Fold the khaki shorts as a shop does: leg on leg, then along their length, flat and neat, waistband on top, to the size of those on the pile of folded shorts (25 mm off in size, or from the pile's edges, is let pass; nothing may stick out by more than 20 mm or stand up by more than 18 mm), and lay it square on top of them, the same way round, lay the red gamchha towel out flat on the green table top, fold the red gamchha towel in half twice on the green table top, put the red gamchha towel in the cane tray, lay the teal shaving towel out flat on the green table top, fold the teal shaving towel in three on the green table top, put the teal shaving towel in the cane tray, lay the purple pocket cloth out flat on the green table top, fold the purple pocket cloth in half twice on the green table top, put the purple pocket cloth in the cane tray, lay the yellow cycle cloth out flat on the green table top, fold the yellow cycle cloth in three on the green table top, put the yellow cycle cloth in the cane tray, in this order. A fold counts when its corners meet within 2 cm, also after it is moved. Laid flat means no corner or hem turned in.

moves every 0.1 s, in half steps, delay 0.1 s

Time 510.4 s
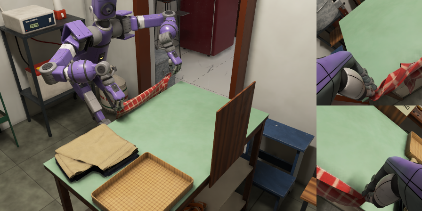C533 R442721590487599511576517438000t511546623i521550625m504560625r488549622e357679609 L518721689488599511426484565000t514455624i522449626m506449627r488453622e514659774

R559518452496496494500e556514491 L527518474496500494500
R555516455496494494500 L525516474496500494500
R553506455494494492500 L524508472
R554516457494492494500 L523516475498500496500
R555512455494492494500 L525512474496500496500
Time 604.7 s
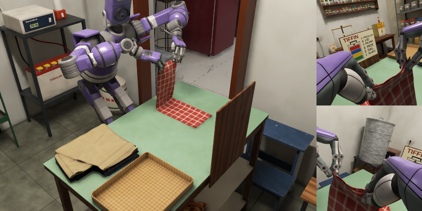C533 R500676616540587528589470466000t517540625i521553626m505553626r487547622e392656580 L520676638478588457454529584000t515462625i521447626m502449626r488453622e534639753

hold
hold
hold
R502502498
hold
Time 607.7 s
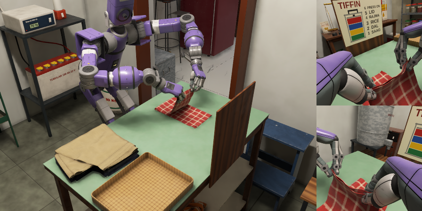C533 R522710594528588538592486463000t517540625i521553626m505553626r487547622e411669580 L541710616466588467451513586000t514462625i521447626m502449626r488453622e541652725

hold
hold
hold
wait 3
R506508494 L504506496500500502500
R511516489500500502500 L512514491
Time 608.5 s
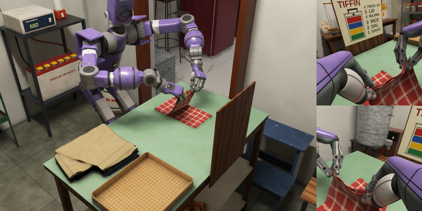C533 R522710593528588538592486463000t517540625i521553626m505553626r487547622e411670580 L541710616466588467451514586000t515462625i521447626m502449626r488453622e541653725

R519526485502500502500 L519526485502500502500
R523528481502500502500 L523530481502500502500
R525532476502500502500 L525534476
R527534476502500502500 L527534476502500502500
R527534476 L527534476
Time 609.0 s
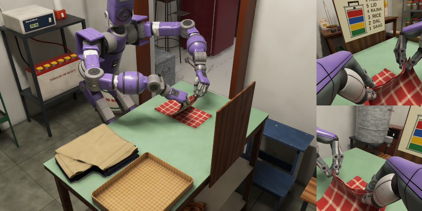C533 R528717588526588540592489463000t517540625i521553626m505553626r487547622e418674582 L547718611465588469451511587000t515462625i521447626m502449626r488453622e541661719

R527532476502500502500 L527532476502498502500
R527532474 L529532474
R527532474500500502500 L529532474500500502500
R527532474500502502500 L527534476500500502500
R529530476 L527532476502500502500
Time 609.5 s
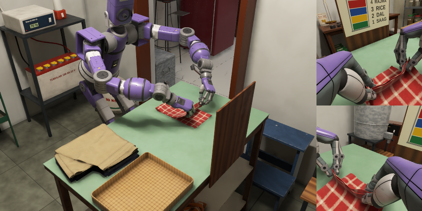C533 R535726582525588541593491463000t517540625i521553626m505553626r487547622e427680586 L554726604463588470451509587000t515462625i521447626m502449626r488453622e539671710

R529530474500500502500 L529530474
R527530474502500502500 L527530474502500502500
R523524479502500502500 L523526481
R517516485 L517518485
R510510491 L510508491500498500500
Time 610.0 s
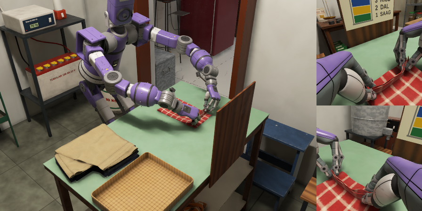C533 R541732576524588542593493463000t517540625i521553626m505553626r487547622e439683593 L560732599462588471451507587000t515462625i521447626m502449626r488453622e534678699

hold
hold
hold
hold
Rt502532484i498479491m499490495r500503500 Lt504466484i498520491m502509495r500498500
R500498500t500513493i500495497m499501497r500508500 Lt502485493i499505496m501498498r499490501
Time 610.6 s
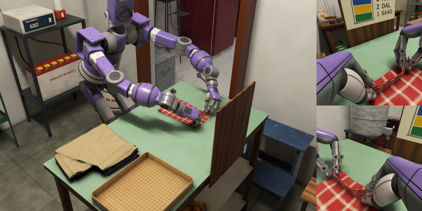C533 R541733576524588542593493463000t517540625i521553626m505553626r487547622e440684593 L560733598462588471450507587000t514462625i521447626m503449626r488453622e533679698

Rt498493498i500510499m499512499r499517500 Lt501506499i500490500m501488500r500484501
Rt498486499i499514499m500515500r500518500 Lt501512500i500486500m501485500r500483500
Rt498483500i499516499m500514500 Lt501515500i500485499m501486500
Rt499489501i500509500m500506500r501507500 Lt500510500i500491499m501493500r500493499
Rt500497501i500503500m500501500 Li500498499m500498500
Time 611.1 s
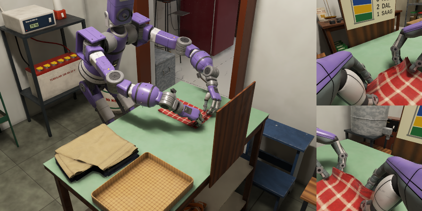C533 R541733576524588542593493463028t515525624i521569625m504568625r487567622e440684593 L560733598462588471450507587027t515474624i521432625m504432625r487433622e533679698

Ri500499500 Lt499500500i500501500m500501500
L500498500
R502498500t500501500i500499500 L502498500t500499501
R502496498 L502498500
L500498498
L500498498
